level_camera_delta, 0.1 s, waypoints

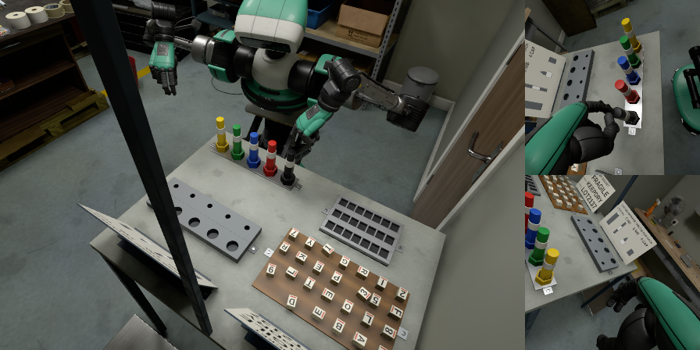R -280 576 903, 0 100 0, -1 0 -100, 42, tips 15 18 125, 23 75 126, 6 75 125, -10 41 66, -21 39 59. L 168 587 657, 33 94 4, 94 -33 8, 0, tips 33 -78 94, 30 -109 122, 5 -40 64, -10 -38 59, -22 -38 54. Base. Camera 1639, 2 75 67, 100 -3 0

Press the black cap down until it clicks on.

R500500501500499500501t500500500i501499500m500500500r500500500l500500500 L500437501500500498500t500500500i499499500m500501501r500500500l501500500 B500501500
